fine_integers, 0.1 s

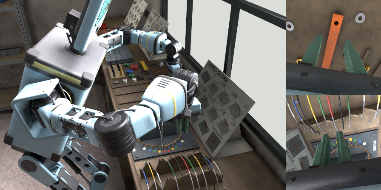R 521 -207 214, 0 0 -100, -95 -31 0, 13. L 497 419 72, 0 0 -100, -30 95 0, 40. Base. Camera 464 -1029 868, -8 85 -52, 100 8 -4
52110,-20715,21378,-25427,18438,5,1305,49746,41870,7241,4779,-31011,34,3976,0,0,0

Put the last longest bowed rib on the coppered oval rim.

53038,-23403,19178,-25425,18445,19,1300,49750,41843,7247,4779,-31010,26,3976,-5,-4,-1
